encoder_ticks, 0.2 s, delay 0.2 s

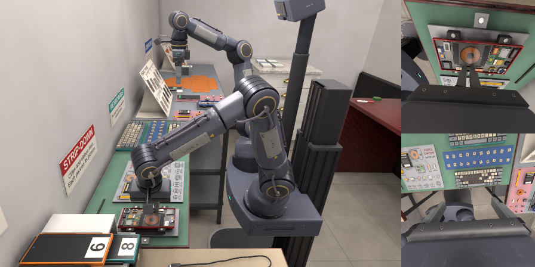R joints -12 11 16 63 -23 114 20, 395 -206 325, 0 0 -100, 0 -100 0, 110. L joints -7 22 -26 93 8 66 69, 456 279 38, 0 -31 -95, 100 -1 0, 7. Torso joints 373. Base. Camera 355 907 604, -5 -90 -44, -100 4 3
1912,2178,2229,2761,1788,3348,2273,110,1968,2302,1757,3111,2139,2798,2837,7,373,0,0,2048

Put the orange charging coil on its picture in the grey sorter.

1912,2178,2229,2761,1788,3349,2273,110,1964,2298,1757,3106,2137,2806,2842,4,373,0,0,2048
